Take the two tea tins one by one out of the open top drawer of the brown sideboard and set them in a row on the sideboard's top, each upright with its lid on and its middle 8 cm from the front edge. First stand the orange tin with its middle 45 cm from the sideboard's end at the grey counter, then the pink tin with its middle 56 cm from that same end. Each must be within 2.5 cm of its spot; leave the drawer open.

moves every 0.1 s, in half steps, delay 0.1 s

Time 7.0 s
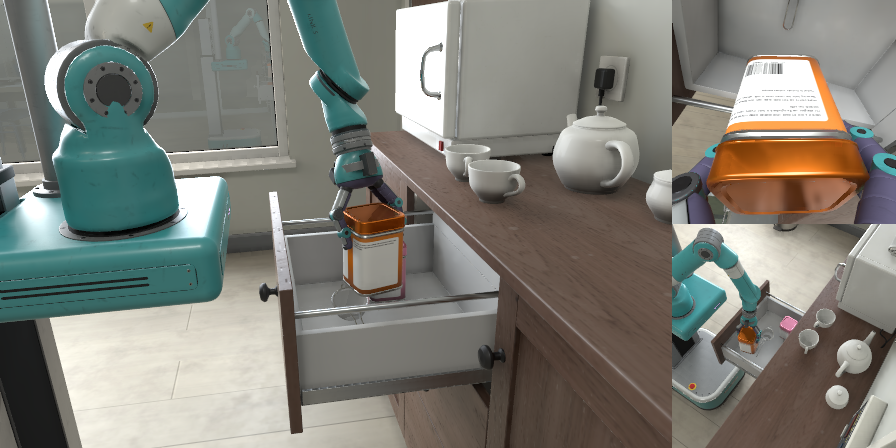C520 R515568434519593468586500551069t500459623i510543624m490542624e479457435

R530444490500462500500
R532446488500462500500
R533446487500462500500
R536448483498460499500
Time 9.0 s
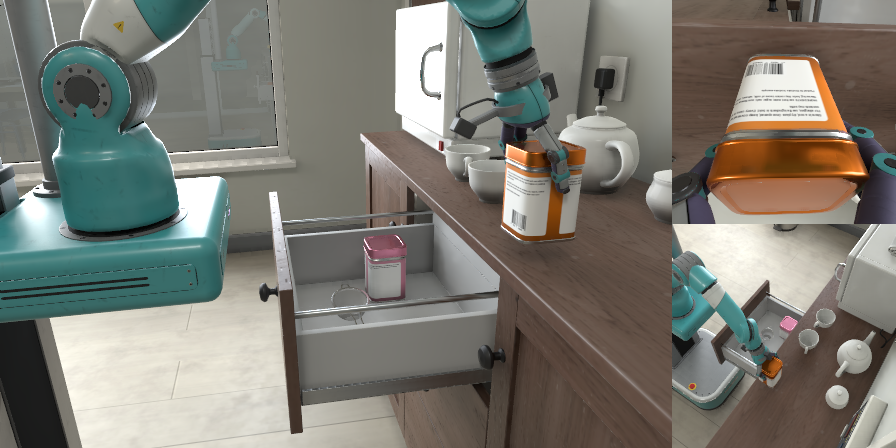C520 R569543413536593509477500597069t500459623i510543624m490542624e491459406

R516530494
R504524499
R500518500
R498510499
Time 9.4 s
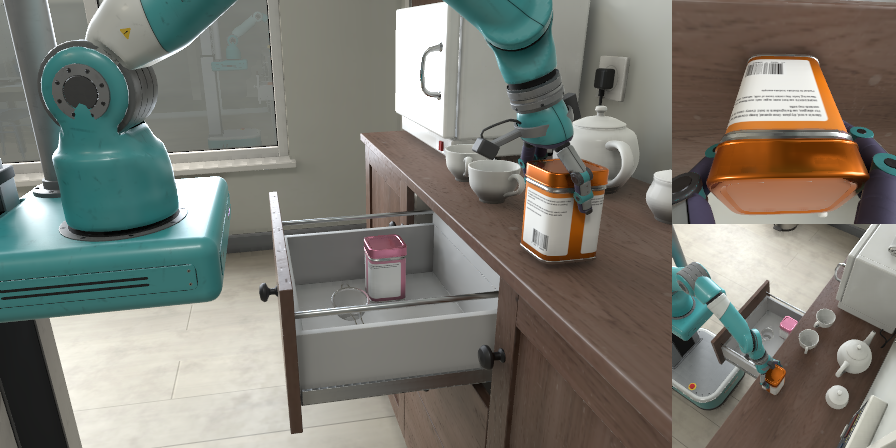C520 R574549411536593509477500597069t500459623i510543624m490542624e496464405

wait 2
Rt500506500i500495500m500496500
Rt500499500i500499500m500499500
Rt500498500i500501500m500501500
Rt500498500i500503500m500503500
Rt500497500i500504500m500504500
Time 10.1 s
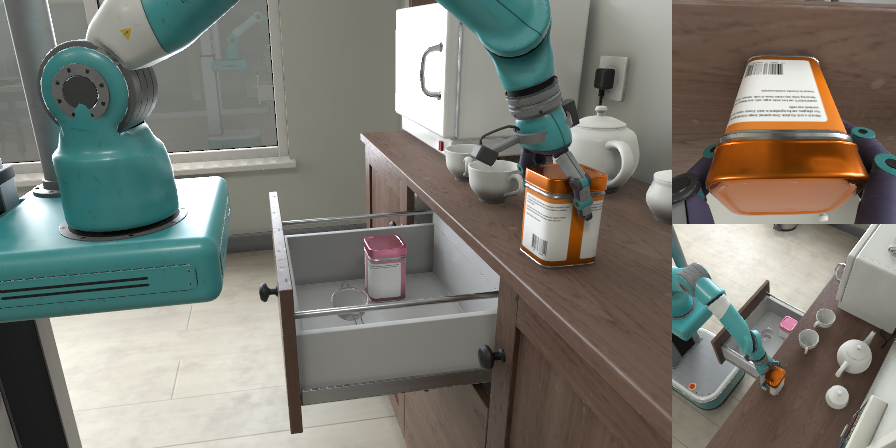C520 R574550411537593509477500597074t500456623i510545623m490543624e496465405

Rt500494500i500506500m500507500
Rt500492500i500506500m500505500
Rt500493499i500505500m500504499
Rt500497499i500502500
Rt500500499
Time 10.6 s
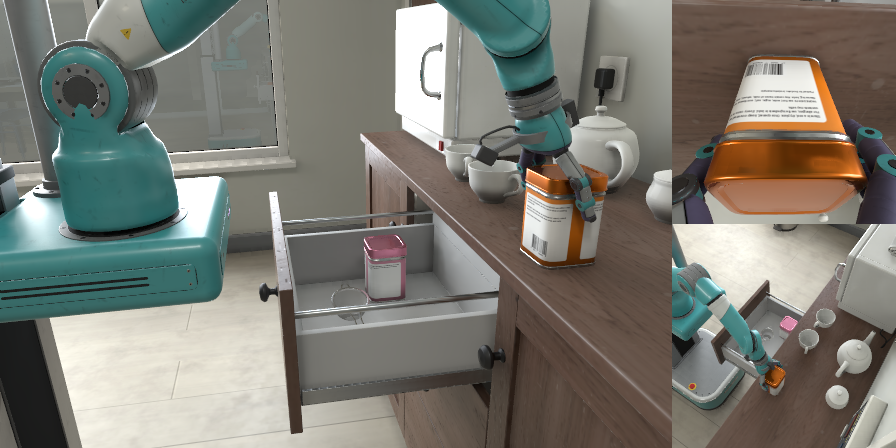C520 R574550411537593509477500597087t500449623i510551623m490549624e496465405

Rt500501500i500499500
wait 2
R492478500t500496500i500504500m500504500
R482454497i500504500
R470428496i500502500
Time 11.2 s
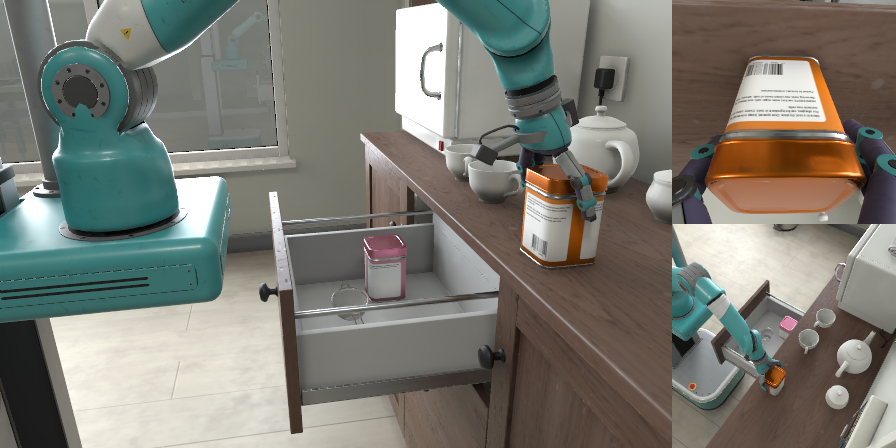C520 R573550411537593509477500597087t500449622i510551623m490550623e495463405

R461418499
R445432526
R434462556499502502500t500499500i500501500m500502500
R434496579
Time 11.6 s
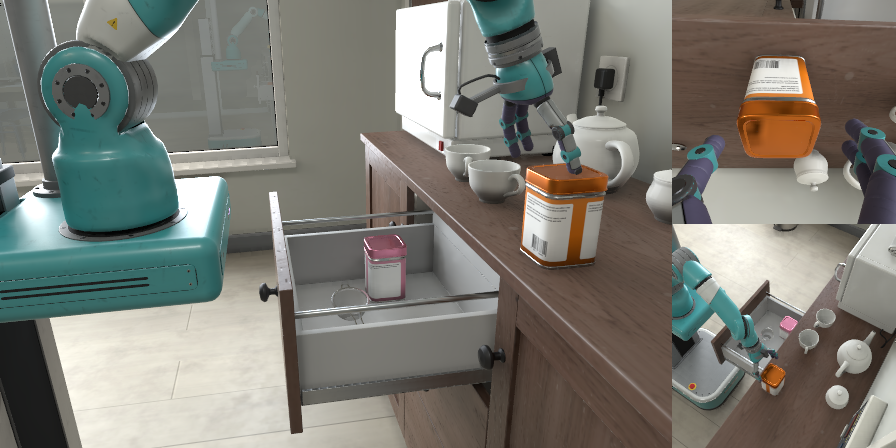C520 R565534412537592509477500597094t500445622i510554623m490554623e485453406

R439522589500504500500
R443538590
R442542592502502501500
R442542592501502502500
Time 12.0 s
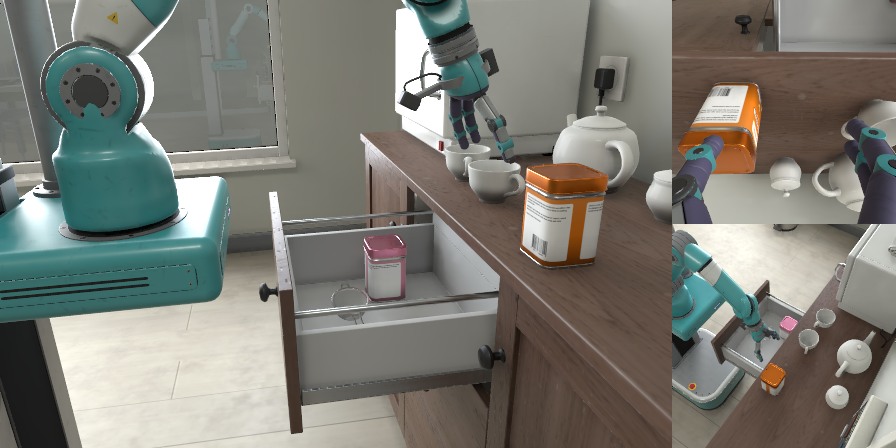C520 R552536430537592507479501598097t500444622i510555623m490555623e477448413

R444542592501504502500
R444544592
R445544590502504501500
R443544590
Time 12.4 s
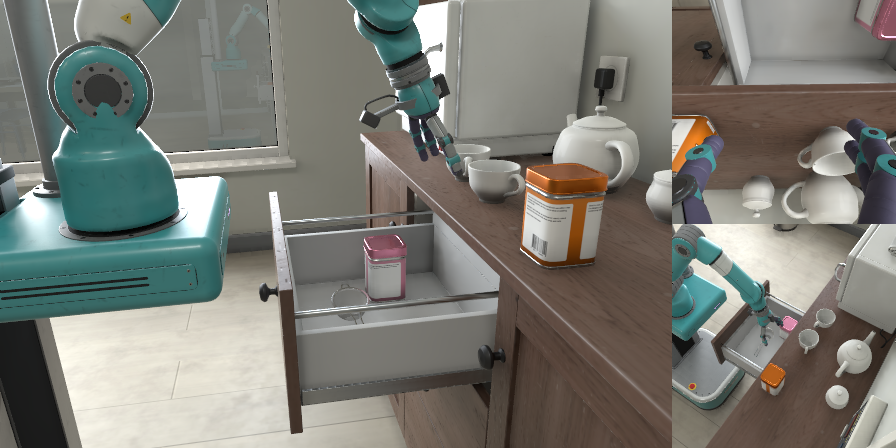C520 R542544446537593507481500598097t500444622i510555623m490556623e475449423

R443544590502504501500
R446548588500504500500
R450552588500504500500
R452560586502504501500
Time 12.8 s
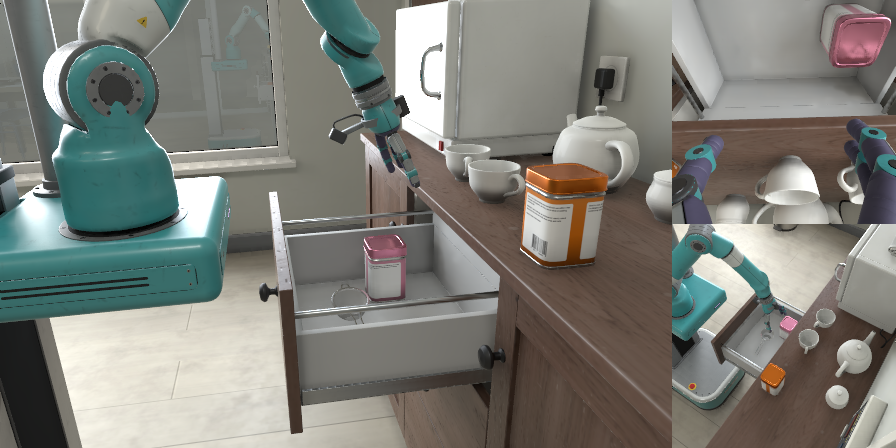C520 R529555467537593505484501599097t500444622i510555623m490556623e474454435

R455566583
R461572576502504501500
R468576568
R480578555
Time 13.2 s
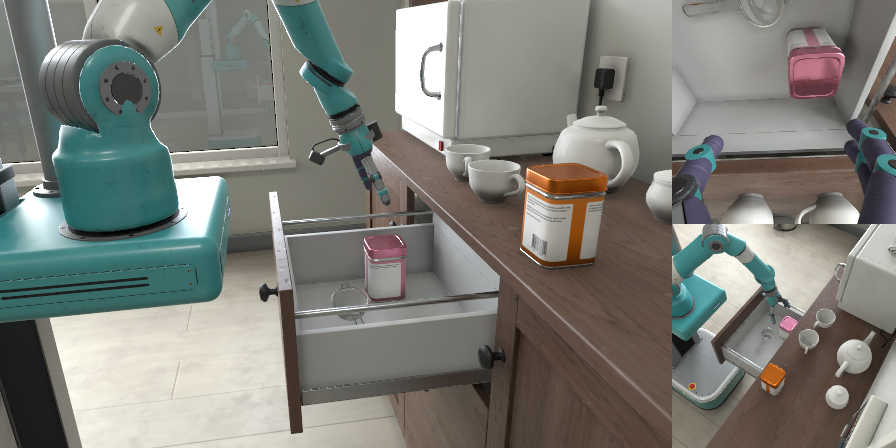C520 R520568484537593504486501599097t500444622i510555623m490556623e473464450

R491574539
R499562525502500501500
R502548515
R502528507
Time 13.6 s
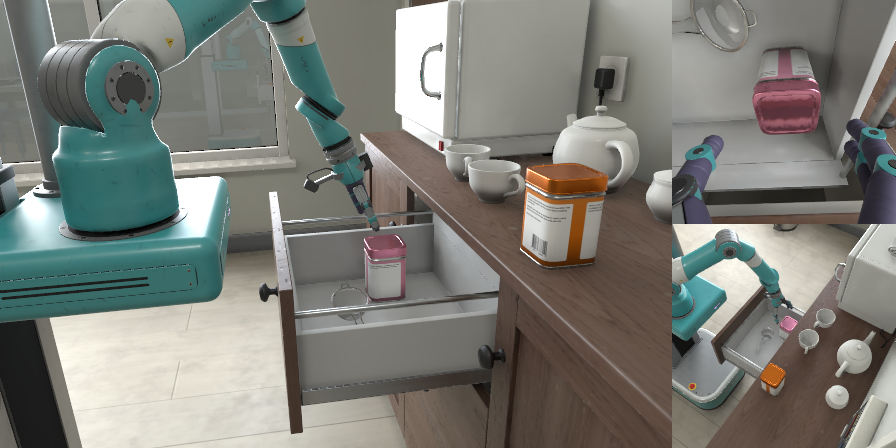C520 R517583493537593504487501599097t500444622i510555623m490556623e475477459

hold
hold
R501498498
R502502499
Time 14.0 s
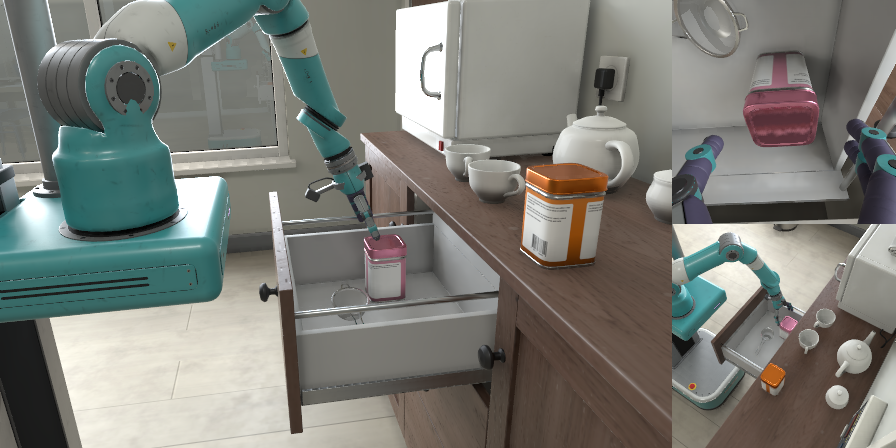C520 R517587494537593505487500599097t500444622i510555623m490556623e475480461

R507516498
R513534498500498500500
R517548499
R518554501500498500500
